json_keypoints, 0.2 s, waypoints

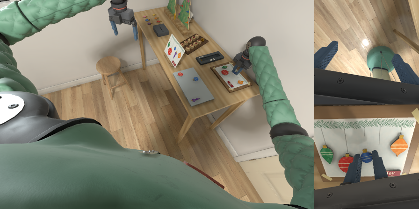R 924 -238 54, 0 0 -100, -59 -81 0, 22. L 677 433 308, 0 0 -100, 0 -100 0, 110. Base. Head 22 60. Camera 126 29 720, 46 19 -87, 38 -93 0
{"right": {"points": [924.5, -237.7, 173.6, 936.4, -220.3, 53.6, 911.5, -254.7, 53.7]}, "left": {"points": [676.8, 432.7, 428.0, 676.5, 367.5, 308.1, 676.6, 497.5, 307.9]}, "base": [0.0, 0.0, 0.000], "head": [0.386, 1.046]}

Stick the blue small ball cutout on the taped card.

{"right": {"points": [938.3, -245.7, 164.3, 952.5, -232.9, 44.3, 923.4, -258.3, 44.4]}, "left": {"points": [676.1, 432.7, 428.2, 675.9, 367.6, 308.3, 676.1, 497.6, 308.2]}, "base": [0.0, 0.4, 0.000], "head": [0.384, 1.045]}
